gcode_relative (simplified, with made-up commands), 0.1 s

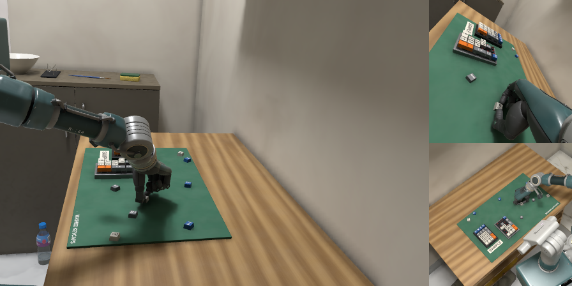R 548 -193 10, -1 1 -100, 31 95 0, 4, tips 18 33 107, 18 61 109, 6 43 74, -10 41 66, -21 39 60. Base. Camera 634 -1065 463, 8 95 -32, 99 -5 9

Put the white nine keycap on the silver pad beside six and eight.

G91 G1 X0.0 Y0.0 Z0.0 A0.0 B0.0 C0.0 S0.8
M100 (thumb) 0.0 1.9 -0.9
M100 (index) 0.0 -1.2 -0.9
M100 (middle) 0.0 -0.3 -2.8
M100 (ring) 0.0 0.0 -2.0
M100 (little) 0.0 -1.0 -2.0
